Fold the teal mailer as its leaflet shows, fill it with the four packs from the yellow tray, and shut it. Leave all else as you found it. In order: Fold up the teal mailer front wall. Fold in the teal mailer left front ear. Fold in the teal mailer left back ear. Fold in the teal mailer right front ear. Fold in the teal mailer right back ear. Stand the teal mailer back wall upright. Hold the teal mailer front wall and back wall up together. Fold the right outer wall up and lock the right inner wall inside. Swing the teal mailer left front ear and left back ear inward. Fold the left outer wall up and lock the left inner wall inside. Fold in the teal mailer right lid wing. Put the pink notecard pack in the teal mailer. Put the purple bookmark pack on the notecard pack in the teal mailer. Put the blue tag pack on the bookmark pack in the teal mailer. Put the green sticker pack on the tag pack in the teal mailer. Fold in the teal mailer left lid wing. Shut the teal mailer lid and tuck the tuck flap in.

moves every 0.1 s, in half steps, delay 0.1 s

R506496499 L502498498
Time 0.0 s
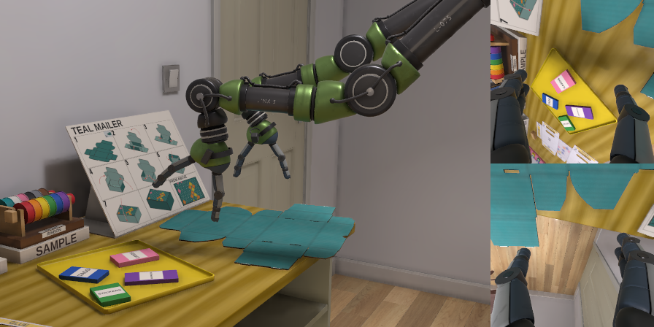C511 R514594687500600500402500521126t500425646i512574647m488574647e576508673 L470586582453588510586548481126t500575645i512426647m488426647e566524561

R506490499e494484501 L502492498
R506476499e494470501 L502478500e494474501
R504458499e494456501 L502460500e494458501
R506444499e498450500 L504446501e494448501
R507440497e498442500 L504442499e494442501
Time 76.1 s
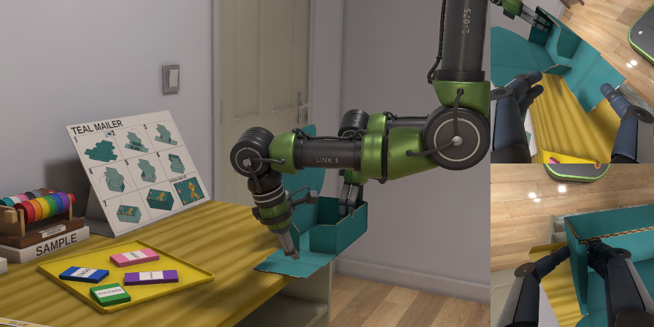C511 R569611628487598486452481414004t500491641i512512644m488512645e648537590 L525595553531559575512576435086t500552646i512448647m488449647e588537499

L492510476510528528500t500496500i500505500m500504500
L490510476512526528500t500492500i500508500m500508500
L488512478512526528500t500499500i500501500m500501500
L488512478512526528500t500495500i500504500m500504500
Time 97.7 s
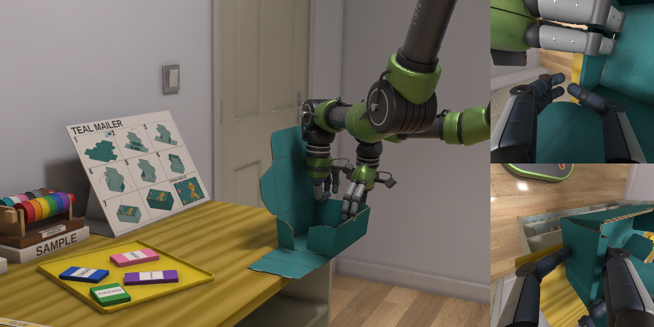C511 R570611627467585458461447424005t500492642i512514646m488513646e650537589 L555597636528577557459564435004t500502638i512481647m488481647e574530535

Lt500549510
R498500500 Lt500550509
hold
hold
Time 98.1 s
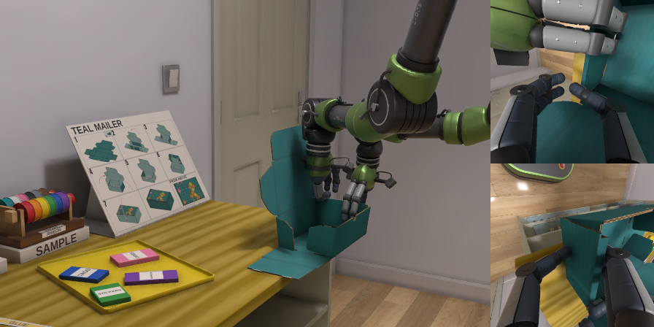C511 R570611627467585458461447424005t500491642i512514646m488513646e650537589 L556597637528577558459564435007t500505640i512481647m488481647e574530535

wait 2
L496538485
hold
R496502499
Rt500509496i500492497m500491497
Rt500503499i500498499m500497499
Rt500499500i500501500m500501500
Rt500498500i500502500m500502500
Rt500497500i500503500m500503500
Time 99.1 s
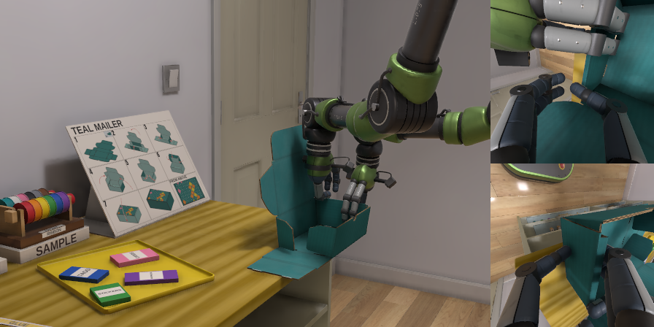C511 R570611627467585458461447424007t500490642i512515646m488514646e650537590 L556596637528577558459564435008t500506640i512481647m488481647e574530536

Rt500495501i500504500m500505500
Rt500490503i500505500m500506500
Rt500488503i500505500m500506500
Rt500493502i500504500m500503500
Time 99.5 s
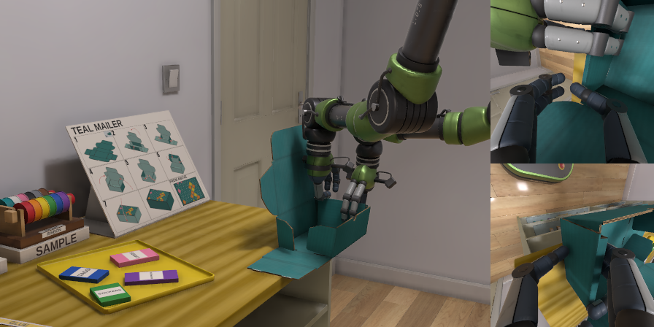C511 R569611627467585458461447424018t500485643i512520647m488520647e650537590 L556596637528577558459564435008t500505640i512481647m488481647e574530536

hold
Rm500499500
Ri500499500
Ri500498500
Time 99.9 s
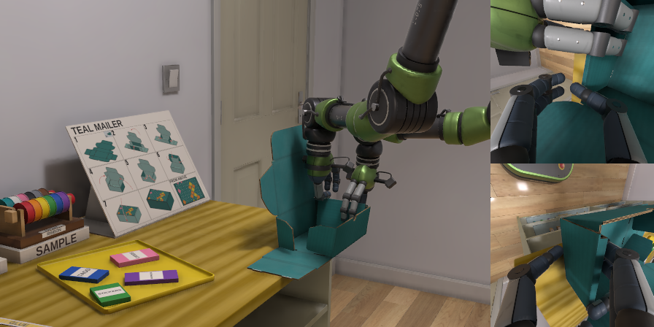C511 R569611627467585458461447424029t500477645i512524647m488523647e650537590 L556596637528577558459564435008t500506640i512481647m488481647e574530536

hold
Rt500499500i500497499m500498499
hold
Rm500498499
hold
Ri500498500
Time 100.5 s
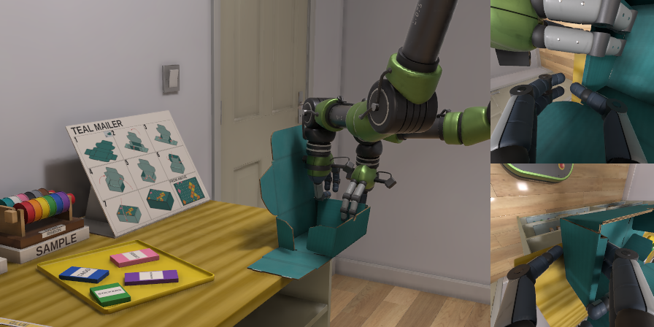C511 R569611627467585458461447424029t500477645i512523646m488522646e650537590 L556596637528577558459564435008t500506640i512481647m488481647e574530536

R498500502
Ri500499500
Rt500504500i500501500m500501500
hold
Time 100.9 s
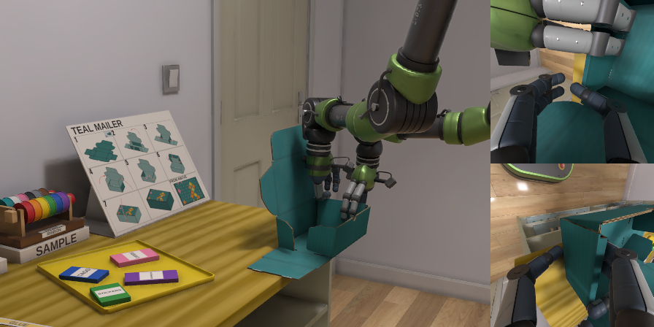C511 R570611627467585458461447424028t500477645i512522647m488522646e650537589 L556596637528577558459564435008t500506640i512481647m488481647e574530536

Rt500504500
Rt500504500
Rt500504500
Rt500504500
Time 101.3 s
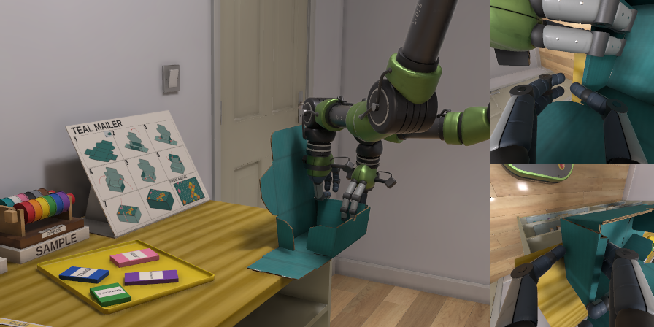C511 R570611627467585458461447424024t500482645i512524647m488523646e650537589 L556596637528577558459564435008t500506640i512481647m488481647e574530536

Rt500504500
Rt500504500
Rt500504500
Rt500499500
Rt500507497i500492498m500493498
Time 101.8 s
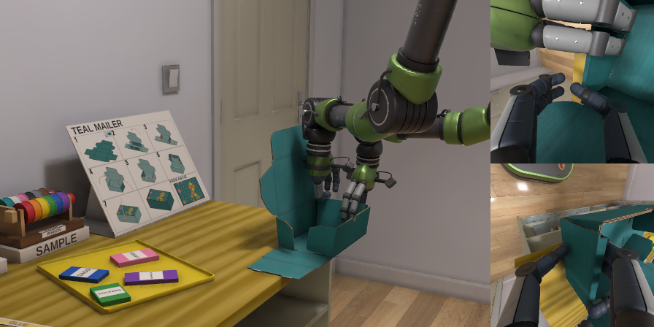C511 R570611627467585458461447424020t500487645i512524647m488523646e650537589 L556596637528577558459564435008t500506640i512481647m488481647e574530536

Rt500516492i500485495m500486496
Rt500521489i500482494m500482494
Ri500488496m500488496
Rt500518491i500488496m500489496
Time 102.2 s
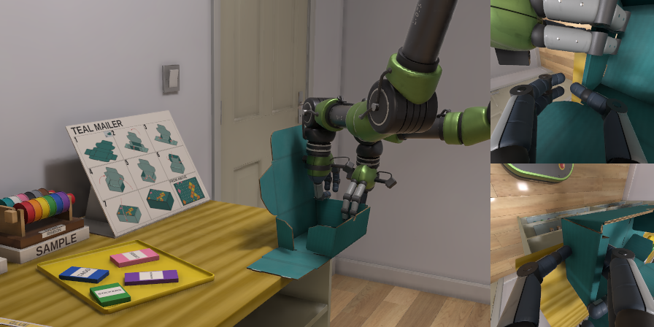C511 R570611627467585458461447424007t500491643i512516645m488516644e650537589 L556596637528577558459564435008t500506640i512481647m488481647e574530536

hold
L496536487
L498532489
Rm500488496 L499528492
L501524494
L501520494
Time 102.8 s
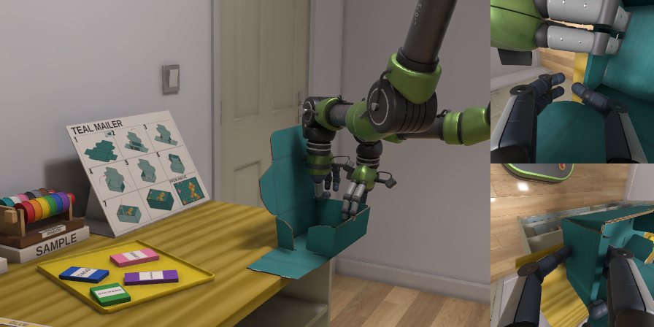C511 R570611627467585458461448424007t500492643i512516645m488515645e650537589 L556596637528577557459564434011t500509642i512481647m488481647e574530536

L503518496
L503518496
L501516494
L501518494
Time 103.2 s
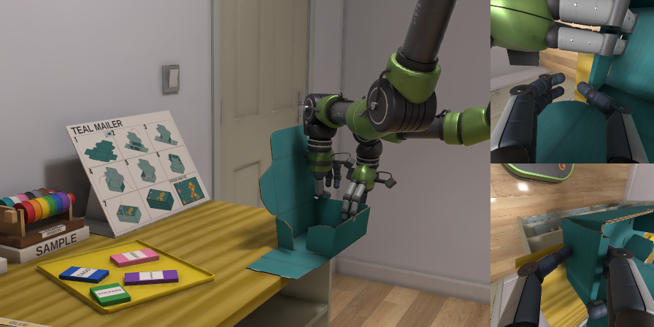C511 R570611627467585458461448424006t500492643i512516645m488515645e650537589 L557594638528577557459563434019t500517645i512481647m488481647e574529537

hold
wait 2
R496500499
R496502497502500500500 L496530485
R499506496504502499500 L495536483
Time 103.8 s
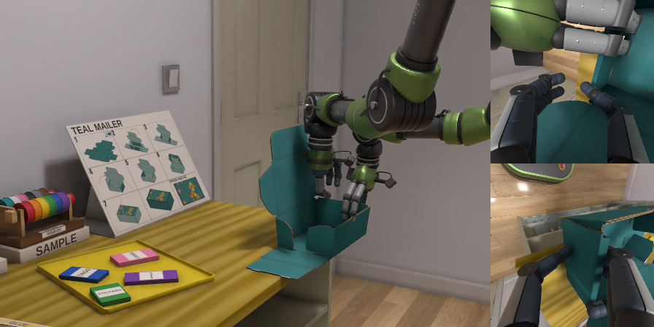C511 R570611627467585458461448424006t500492643i512516645m488515645e650537589 L557593639528577557459563434023t500521646i512481647m488481647e574529537

R499508496507502497500 L493542481t500531502
R499512494507504495500 L491548478
R497514493507504495500 L490554476
R497516491505504495500 L490556476t500535504
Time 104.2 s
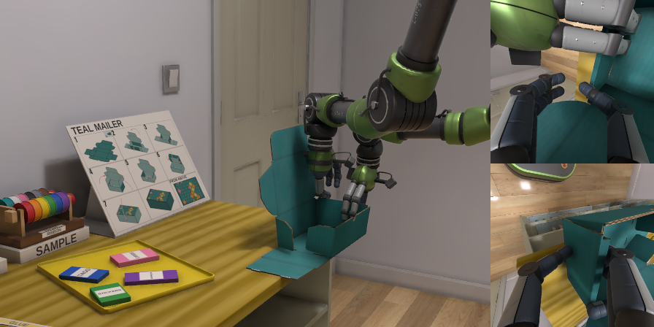C511 R570611627467586461460450423006t500493643i512516645m488516645e651537589 L557594638528577557459563434019t500517644i512481647m488481647e574529537

R497516491505502495500 L490558476
R497518491505502495500 L491558478
Rt500515493i500487495m500486495 L493556481
hold
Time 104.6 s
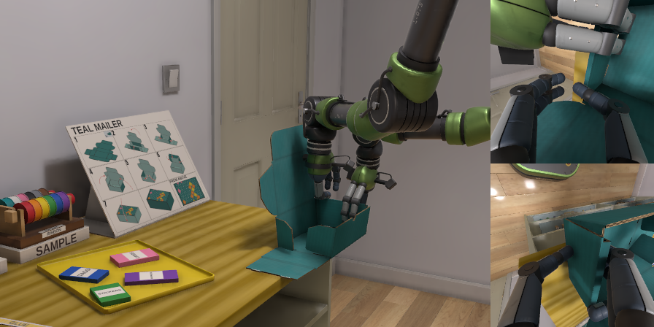C511 R570612627468588465458454422005t500494642i512516645m488516645e651537589 L556596637528577557459563434010t500508641i512481647m488481647e574529536

hold
hold
Lt500547508
Rt500513494
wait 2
R497512491 L498542488
R497510491 L499534492t500549507i500498500m500498500
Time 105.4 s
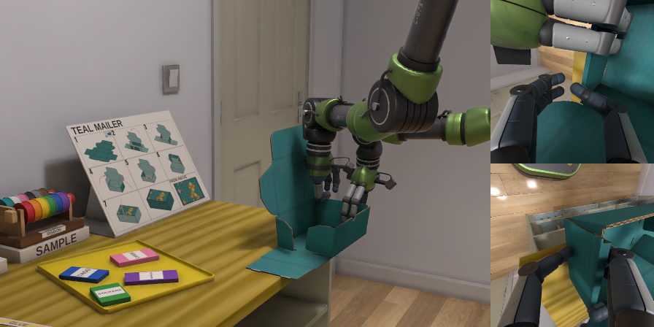C511 R570612627469589466457455422004t500495641i512516645m488516645e651537589 L556597637528577558459564435008t500506640i512481647m488481647e574529536

R497506491 L503524494
R497502491 L504514499
R497500491498500498500 L506508501
R497498491 L506502501t500545505i500498500m500498500
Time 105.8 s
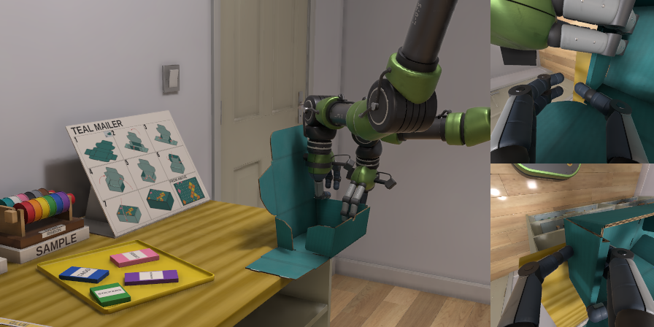C511 R570612627469589466457455422005t500494642i512516645m488516645e651538589 L556595638528577557459563434018t500514642i512479647m488479647e574529536

R499498494 L506500501
L504498499
L500494488500498498500
L494486475499496496500t500532499i500495500m500495500
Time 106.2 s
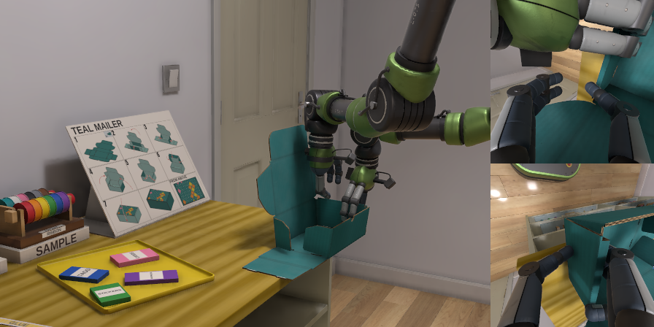C511 R569612626470589466457455422005t500494642i512516645m488516645e651538589 L557592640528577557460563434036t500531647i512478647m488478647e574529537

Rt500513494i500486494m500484493 L491476458499492492500t500528498
L489470447500490488500t500524497i500493500m500493500
Ri500489496m500479490 L486474437500488486500t500515497i500495500
Rt500512495i500490497m500478491 L484480428500486486500t500515496i500495500m500495500
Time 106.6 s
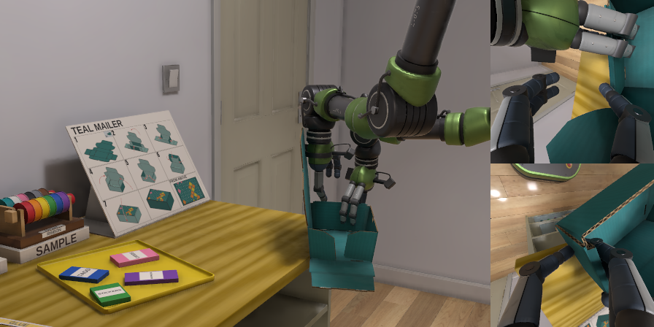C511 R569612626470589465458455421007t500495642i512514644m488524647e652538588 L556588635529576558465565433063t500552647i512472647m488472647e574531533

Rm500473489 L484492424500484486500t500495500i500503499m500503499
Rt500513494i500488495m500479491 L484496426500484486500t500481500i500505498m500505498
Ri500485494m500484493 L484500428500484486500t500472500i500510497m500510497
L484500428500486486500t500498500i500487501m500487501
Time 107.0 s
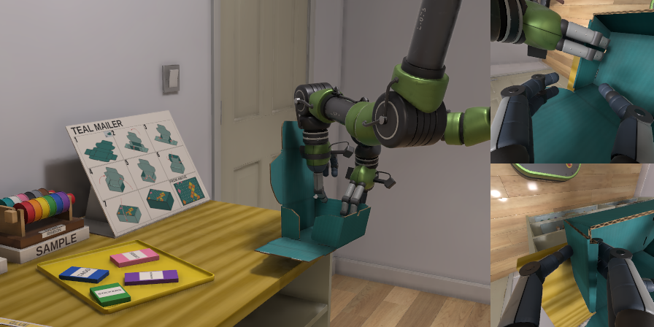C511 R569611626470589466457455422004t500494643i512514645m488516645e652537588 L553586623530574561476567430055t500545646i512473645m488473646e575534524

Rt500515493i500488495 L484500428502486486500t500499500i500485502m500485502
L484500428503484484500t500499500i500490501m500490501
L484500428503484484500t500502500i500491500m500491500
L483500430501484484500i500495500m500495500
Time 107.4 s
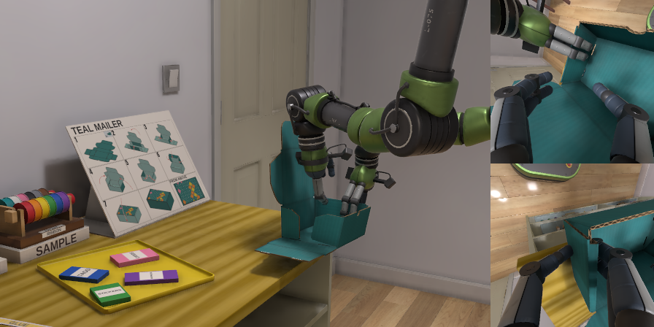C511 R569611626470589466456455422004t500494643i512514645m488516645e652537588 L550586612530571564487570429060t500540645i512463647m488463647e578536515

L485500435501484484500t500508500i500492500m500492500
L482500438501482482500t500503500i500496500m500496500
L482498440499482480500t500506500i500493500m500493500
L483498442499482480500t500504500i500496500m500496500
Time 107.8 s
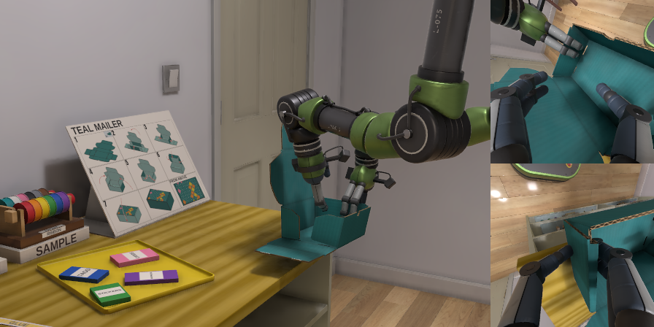C511 R569611626470589466456455422004t500494643i512514645m488516645e652537589 L547586602531567567501571429074t500546646i512455647m488455647e580537508

L483498442499482480500t500507500i500493500m500493500
L483500442499480480500t500504500i500496500m500496500
L481498442501480480500t500507500i500493500m500493500
L481498442501480480500t500504500i500496500m500496500
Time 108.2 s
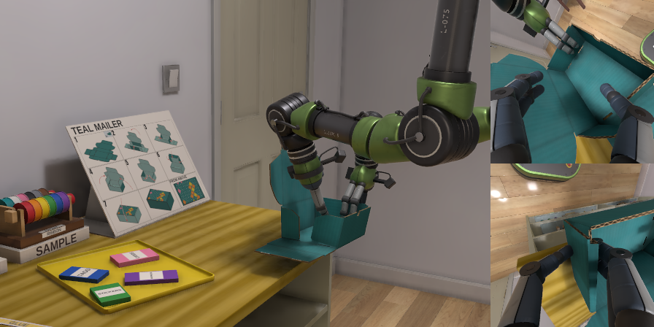C511 R569611626470589466456455422004t500494643i512514645m488516645e652537589 L544586593531564570516569430087t500553646i512449647m488449647e583537503

L483500442503480480500t500507500i500493500m500493500
L483500442503480482500
L485500445505478483500t500507500i500493500m500493500
L483502446505476485500
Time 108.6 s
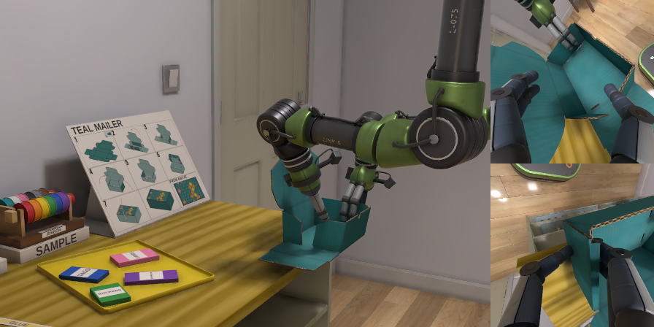C511 R569611626470589466457455422004t500494643i512515645m488517645e652537589 L541585584530559575531568434101t500559646i512442647m488441647e586537500

L481506454505474483500t500507499i500494499m500494499
Rt500513494m500481492 L481510458505474481500t500507499i500495499m500495499
L482514464506474479500t500510499i500494500m500494500
L481516466504472478500i500496500m500496500
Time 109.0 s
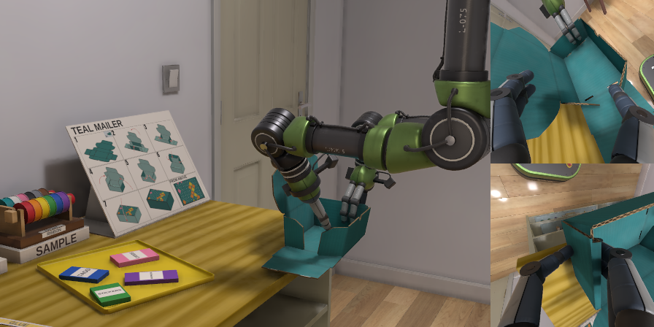C511 R569612626470589466457455422004t500494643i512515645m488517646e652537589 L538586577524554580547566441116t500567645i512435646m488435647e589537498

L481518468504472476500t500509499i500494500m500495500
L481516468504472476500t500507499m500496500
L481516468504472476500t500508498i500494500m500494500
L481516468504472476500t500506498i500496500m500494499
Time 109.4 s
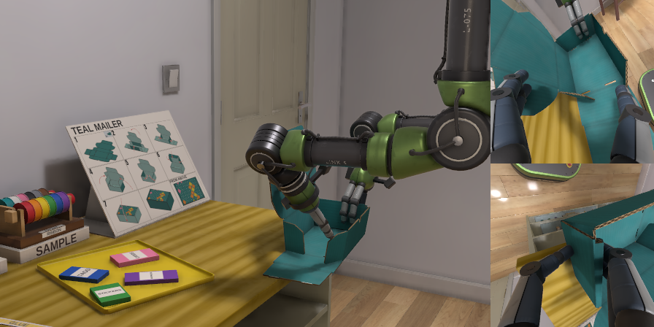C511 R569611626470589466457455422005t500495643i512515645m488518646e651537589 L534589572518549585564560451126t500578644i512428646m488429647e591537498

L481518470502474476500t500506497i500495498m500492497
L480518472502474474500t500504497m500493496
L480518474501476472500t500506495i500495496m500491494
L482520477501476470500t500501499i500499499m500496498
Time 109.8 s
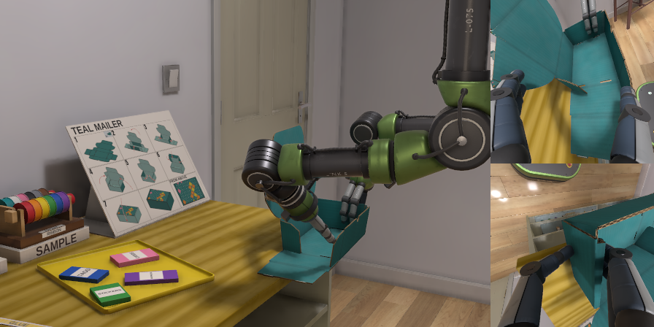C511 R569612626470589466456455422005t500495643i512515645m488517646e651537589 L531592567512546588578551463126t500584641i512422645m488421644e591537498

Ri500486494m500480490 L486522488501480470500t500503498i500493496m500495497
L490524500501482470500t500501499m500498498
L492526511499484471500t500503497i500492495m500496496
L495526517499484471500t500500499i500498498m500499499
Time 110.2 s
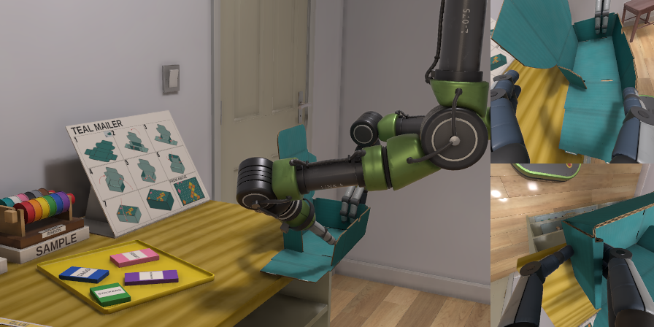C511 R569612626470589466457455422004t500495643i512515645m488517646e652537589 L528595566510543590589537473126t500586639i512416641m488416641e587537499

L494526521499486469500t500505495i500494495m500494495
L496528524499488469500t500503497i500496497m500496497
L501528529499494469500t500508495i500492495m500492495
L508530536498498473500
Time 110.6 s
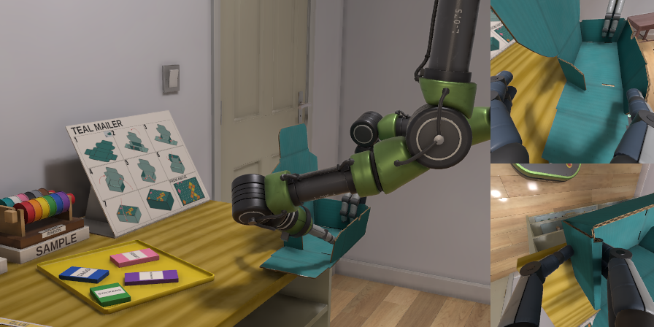C511 R569612626470589466457455422004t500495643i512515645m488517646e652537589 L527600569510542590596521479126t500590635i512411637m488411637e582537501

L520530548497508481500t500510493i500490494m500490494
L533530558496518487500
L535526559496524489500t500506495
L532520552498526489500t500504497i500499499
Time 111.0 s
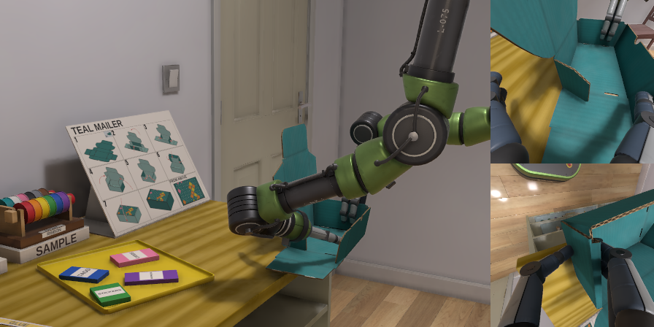C511 R569612626470589466457455422004t500495643i512514645m488518646e652537589 L531605577519542589596510475126t500600629i512401631m488401631e574537504

L521512534497518491500
hold
Rt500512495i500488495m500478490
L504498499500502500500
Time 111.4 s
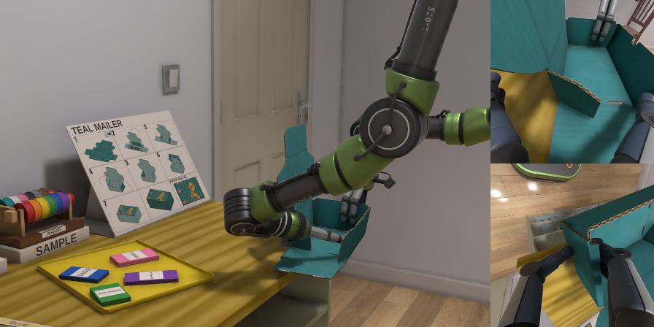C511 R569612626470589466457455422005t500495643i512514645m488518646e652537588 L534607583529542586594505465126t500603627i512400630m488400630e566535509

hold
Lt500499500
hold
hold
